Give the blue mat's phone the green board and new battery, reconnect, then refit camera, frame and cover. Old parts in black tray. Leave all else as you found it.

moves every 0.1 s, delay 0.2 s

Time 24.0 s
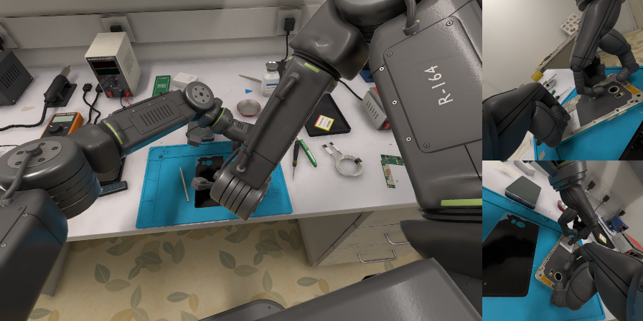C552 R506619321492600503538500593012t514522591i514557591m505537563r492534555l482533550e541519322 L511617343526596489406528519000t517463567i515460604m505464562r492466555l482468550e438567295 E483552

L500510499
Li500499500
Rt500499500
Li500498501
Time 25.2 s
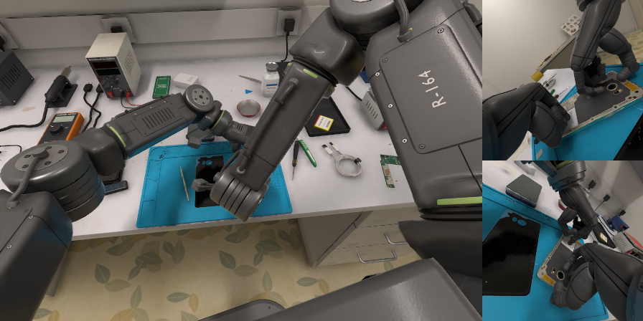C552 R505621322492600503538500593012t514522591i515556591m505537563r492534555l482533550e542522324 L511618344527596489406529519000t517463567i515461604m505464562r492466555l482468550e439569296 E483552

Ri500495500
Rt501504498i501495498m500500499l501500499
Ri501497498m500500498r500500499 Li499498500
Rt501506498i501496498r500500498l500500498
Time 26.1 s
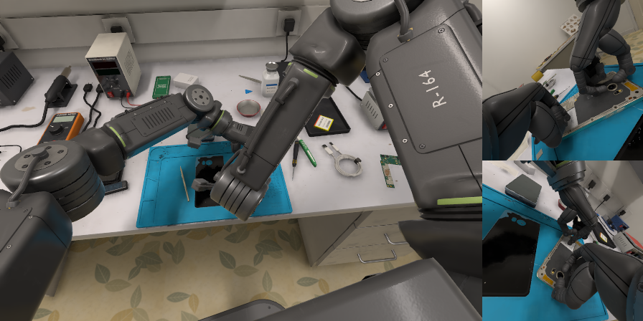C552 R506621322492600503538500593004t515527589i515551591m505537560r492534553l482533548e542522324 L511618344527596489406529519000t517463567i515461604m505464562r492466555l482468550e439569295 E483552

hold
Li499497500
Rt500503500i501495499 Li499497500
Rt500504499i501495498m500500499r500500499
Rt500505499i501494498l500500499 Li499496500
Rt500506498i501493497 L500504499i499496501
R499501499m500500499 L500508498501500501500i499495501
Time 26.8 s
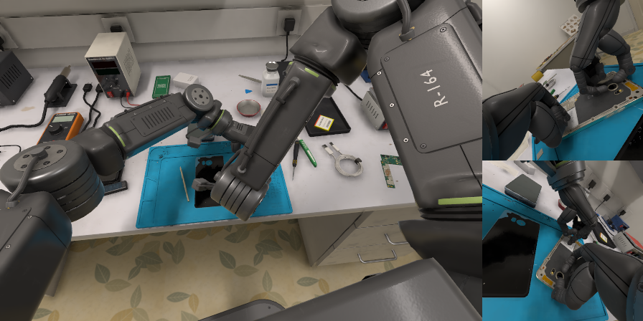C552 R506620322492600503538500593004t515527590i516550592m505537559r492534553l482533548e542521323 L511618344527596489406529519000t517463567i515461604m505464562r492466555l482468550e439569295 E483552

Rt500507497i501492496r500501499 L500510498501500502500i499495501
Rt500508497i501491496m500500499l500500499 Li499494501
hold
Rt501509496i502489495m500500499r500500499 Li498493501
hold
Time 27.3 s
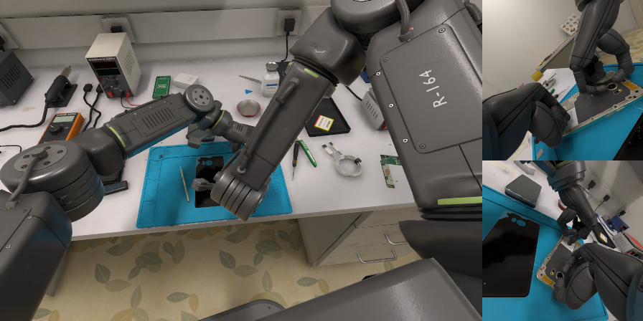C552 R506621322492600503538500593004t515527590i515551592m505537558r492535552l482533547e542522324 L511618344527596490406528520000t517463567i515460604m505464562r492466555l482468550e439569295 E483552

Rt501510495i502488494m500500499 Li498492501
hold
Rt502511494i503487493m500500499r500500499l500501499 Li498491501
hold
R499500499t502513493i503486492m500500499 Li498491502
R499499499 Li498491502
R499498500t502514493i503485491r500501499l501500499 Li498490502
R499496500 Li498490502
R500495500t502515491i503483489m500501499
R499494500 Li498489502
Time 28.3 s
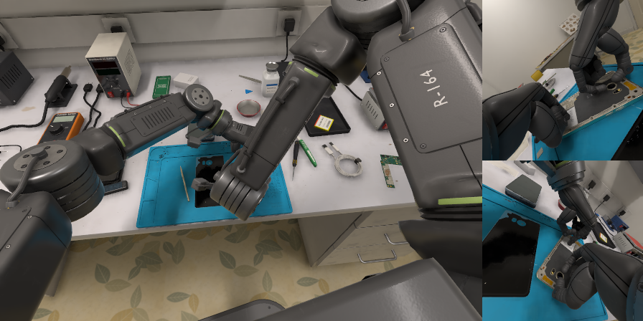C552 R506620322493600503538500593003t515528590i515551592m506537556r492535550l482534545e542521324 L511618344527596489406528520000t517463567i514459605m505464562r492466555l482468550e439569295 E483552

R499494499t502513492i504481487m500500499r499500499 Li498489502
Rt502511495i502488493m500500499l500500499 Li498489502
Rt499496504i498504503m500499506r500499505l500499504
Rt499497504i499504503m500499505r500499504l500499504
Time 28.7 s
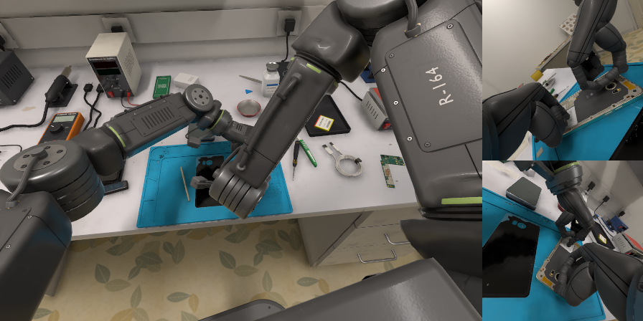C552 R505619322492600503538500593000t515535587i517543589m506537555r492535549l482534544e543520323 L511618344527596490406528520000t517463567i514458605m505464562r492466555l482468550e439569296 E483552

hold
Rt500498501m500500502r500500502 L501500500500500500500i498489502
Rm500500502l500500501
Rr500500502l500500501
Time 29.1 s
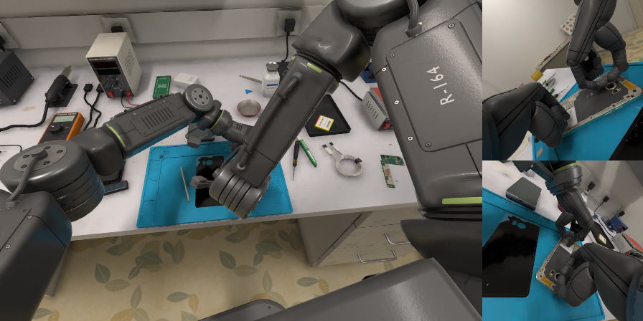C552 R505618322493600503538500593000t514532591i515547592m506536560r491534553l482533548e543520323 L511618344527596490406528520000t517463567i514458605m505464562r492466555l482468550e439569295 E483552

Rm500500502l500500501 Li498492501
Li498492501
hold
Rl501500501 L501504497
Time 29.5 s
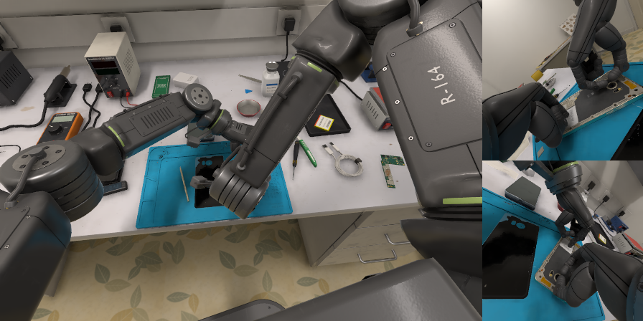C552 R505618321492600503538500593000t515531590i515547592m506536562r492534555l482533549e543520322 L511618344527596489406528520000t517463567i513453606m505464562r492466555l482468550e439568295 E483552

Rr500499501 L502508497500500501500
L502509497i499496500
hold
Li499497500
Li499498500
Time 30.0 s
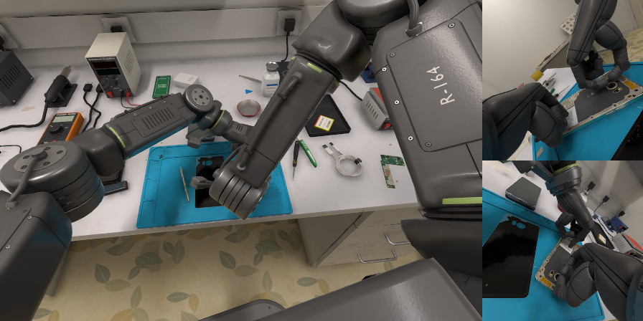C552 R505618321493600503538500593000t515531590i515547592m506536562r492534556l482533550e543520323 L511618344527596490406528519000t517463567i513452607m505464562r492466555l482468550e439569295 E483552

L501509497i499499500
Li500500499
Rt500498500i500503500 Li500500499
R501498500t500492500i499508500 Li500501499
R501496500t500491500i499509499 Li500502499
Ri499507500 Li500502499
R500497499 Li500503499
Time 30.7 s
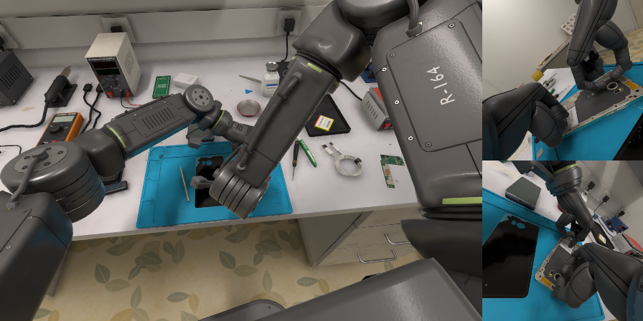C552 R505618322492600503538500593004t515528590i515552592m506536562r492533556l482533550e543520323 L511618344527596489406529519000t517463567i513453606m505464562r492466555l482468550e439569295 E483552

hold
Li500504498
hold
Li501504498
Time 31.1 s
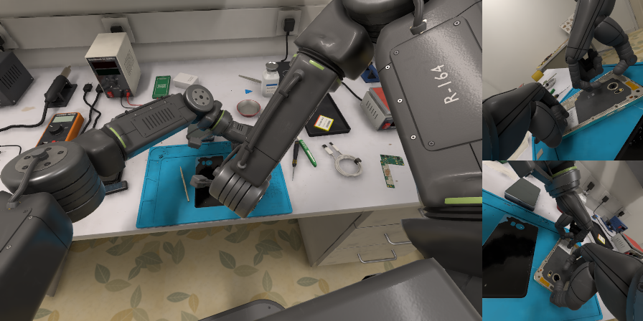C552 R506617322492600503538500593011t515522590i514557592m506536562r492533556l482533550e544519323 L511618344527596489406529519000t517463567i513454606m505464562r492466555l482468550e439569295 E483552

R500500500 Li501505498
Li501505498
Li501506498
Li501506497
Li501507497
Li501507497
R499500500 Li501507497
Li501507497
Li501507497
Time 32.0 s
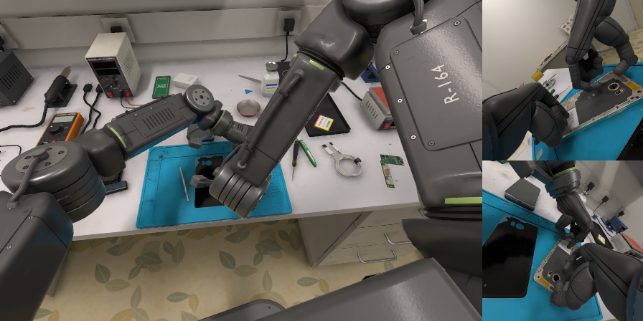C552 R505618322492600503538500593012t515522590i514557592m506536562r492533556l482533550e543519323 L511618344527596489406529519000t517463567i514456606m505464562r492466555l482468550e439569295 E483552

R499500500 Li501507497
Li501508497
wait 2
Li501508497
R500502500 L498507498
R499507500 L498503498
R499511499 L498500498
R499511499 Li501508497
L498501498i501506497
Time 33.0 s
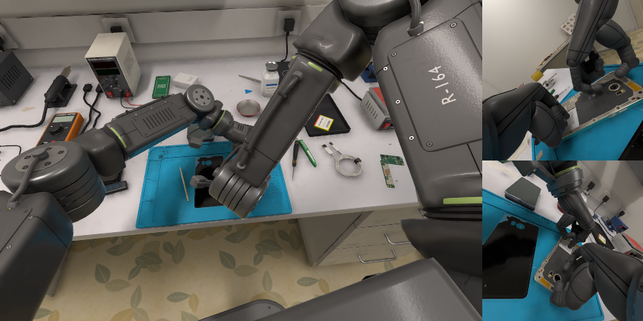C552 R505619322492600503538500593012t515522590i514557592m506536562r492533556l482533550e543520323 L511618344527596489406528519000t517463567i514457605m505464562r492466555l482468550e439569295 E483552

R500504499501500500500 L498504498i501504498
L499507498i501504498
L499510498i501503498
R500502499t499499501 L498511498i500502499
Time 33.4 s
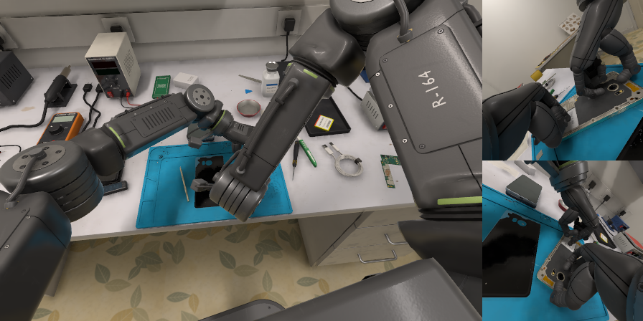C552 R505621322492600503537500593011t515522590i514557591m506536562r492533556l482533550e542522323 L511618343526596489406528520000t517463568i515463604m505464562r492466555l482468550e439569295 E483552

L498511498i500501499
Li500500499
Li500500499
Li500499500
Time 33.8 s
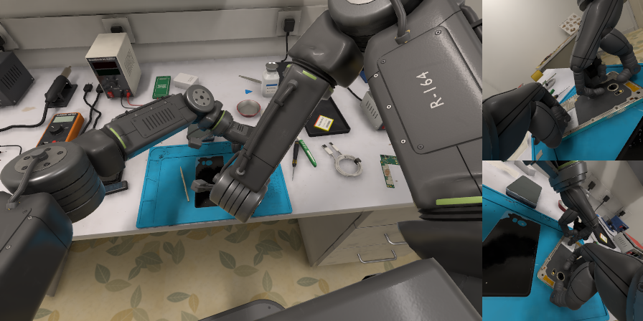C552 R505621322492600504537499593011t515523590i514557591m506536562r492533556l482533550e542522324 L511618344527596489406528519000t517464568i515462604m505464562r492466555l482468550e439569295 E483552

Li500498500
Li499498500
Rt499504501i500495501 Li499497500
Rt500504500 Li499496501
Li499496501
Rt500501500i500500499 Li499495501
Rt501508496i502490495m500500499r500500499l500500499 Li499495501
Rt502519489i504480488m500500497r500500497l500500498 Li499494501
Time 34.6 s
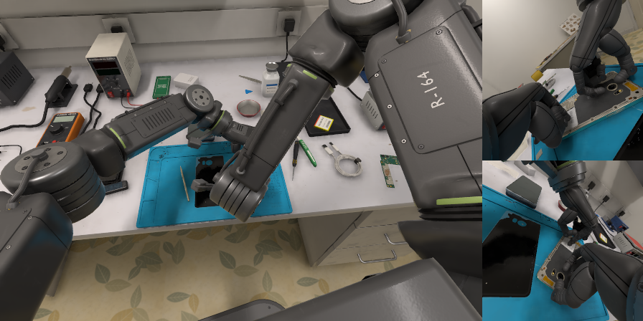C552 R505621322492600504538499593007t514526590i514555592m506536562r492533556l482533550e542522324 L511618344527596489406528519000t517463568i515461604m505464562r492466555l482468550e439569295 E483552

Rt504526481i506475480 Li499494501
Ri506476481m500500497l500500498 Li499493501
Rt504527480i506475480m500500497r500500498l501500498 Li498493501
Ri506474480r500500498 Li498492501
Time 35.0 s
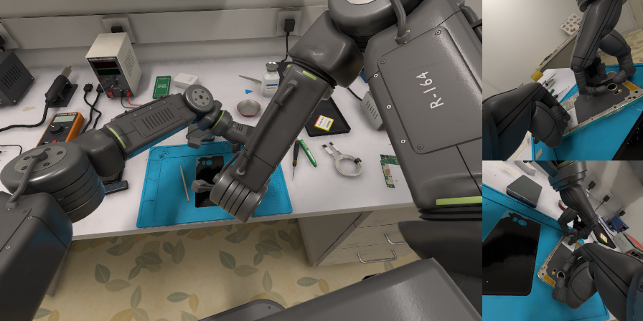C552 R505621322493600504537499593004t515528590i515552590m506536560r492533554l482533549e542522324 L511618344527596489406528519000t517463567i515461604m505464562r492466555l482468550e439569295 E483552

Rm500500497r500500498l501500498 Li498492502
Ri507474478r500500498l500500498 Li498491502
Li498491502
Rm500500498r500500498l500500498 Li498490502
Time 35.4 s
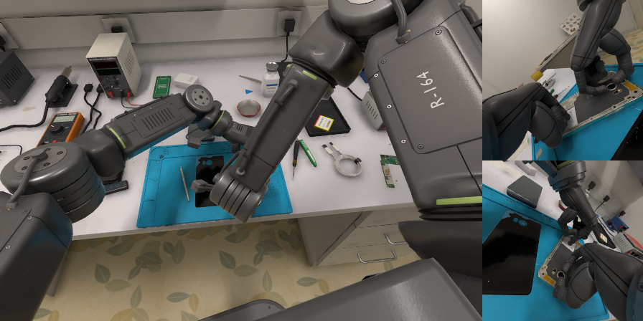C552 R505621322493600504537499593003t514529590i515553591m506536556r492533551l483533546e542522324 L511618344527596489406528519000t517463567i514460604m505464562r492466555l482468550e439569296 E483552

Li498490502
Li498489502
Rm500501499r500501499l500501499 Li498489502
Li498489502
Li498488502
Li498488502
Rm500501499r500501499l500501499 Li498488502
Li498488502
Li498487502
Li498487502
Rr499501499
Li498488502
Li498488502
Li498488502
R501500501 Li498488502
R501499501 Li498488502
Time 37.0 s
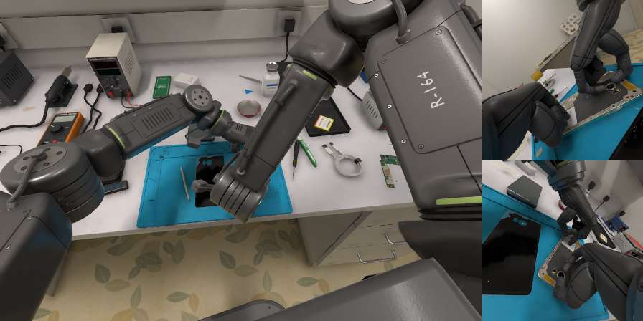C552 R505621322493600504537500593004t514529590i515553591m506538553r491536547l482535543e542522324 L511618344527596489406528519000t517463567i514458605m505464562r492466555l482468550e439569295 E483552

R501497501 Li498488502
R501496501 Li498488502
R501495501 Li498488502
R501494501t504524480i506475479r500501500 Li498488502
Rt504523481i506475481 Li498488502
Rt504522483i506476482 Li498488502
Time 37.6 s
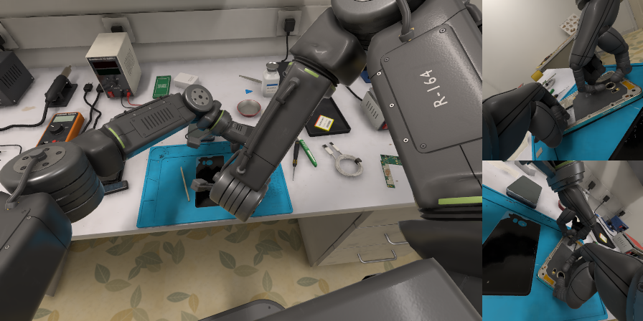C552 R506620322493600503538500593003t514529591i515553591m506538553r491536547l482535543e543522324 L511618344527596489406528519000t517463567i514458605m505464562r492466555l482468550e439569295 E483552

Rt503518487i505479486m500500499r500501499 Li498488502
Rt502513491i504483490m500501498r500501498l500501499 Li498488502
Rt500509493i502488493 Li498488502
Rt499509494i502490494r500500499 Li498488502
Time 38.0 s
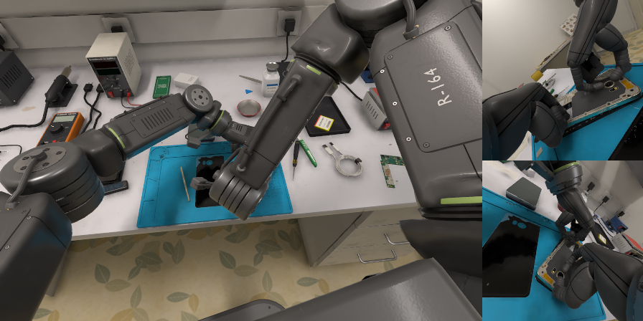C552 R505619322493600503538500593004t516529591i515552591m506538552r491537546l482535542e543521324 L511618344527596489406528519000t517463567i514458605m505464562r492466555l482468550e439569295 E483552

Rm500499501r500500501l500499501
Rt500511494i502489493 Li498489501
Rt501512493i503488492 Li498490501
R502501500t501515492i503485492
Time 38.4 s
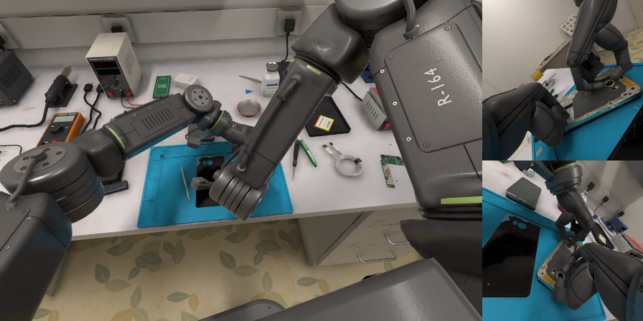C552 R505619322493600504538500593005t515528590i515551591m506538551r492537546l481536542e543521324 L511618344527596489406529519000t517463567i514456606m505464562r492466555l482468550e439569295 E483552

Li498491501
Rt501518490i500483489m500500501
Rt502515492i501485491 Li499493501
Ri502486491
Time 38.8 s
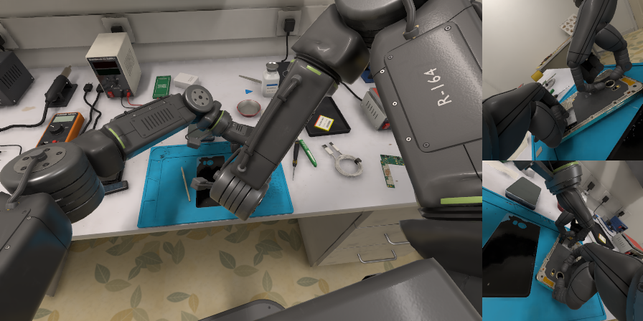C552 R506619322493600504538500593004t514527590i516551592m506538552r491537547l481535543e543521324 L511618344527596489406529519000t517463567i513454606m505464562r492466555l482468550e439569295 E483552

Rt502516491i502485490 Li499494500
Rt502519489i502482488
Rt502515492i502486491m500500499 Li499496500
Ri502487492
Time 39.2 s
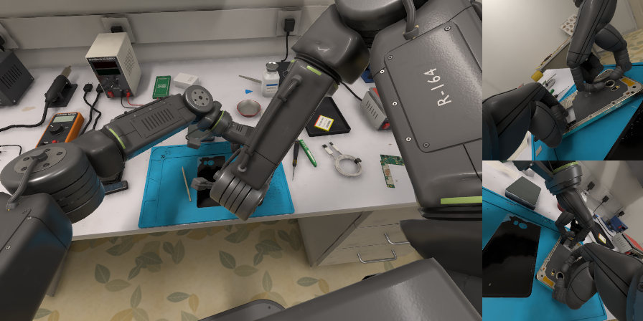C552 R506619322493600503538500593004t514527591i515551591m506538553r491537547l481535543e543521324 L511618344527596489406529519000t517463567i513451607m505464562r492466555l482468550e439569295 E483552

R501502501t502514492i502487492 L502507499i499498500
R500504501t501515492i501485491 L501504499
R500505501t501518489i499483488m500500501 L501501499i500500499
R500503500 L501498499i500501499
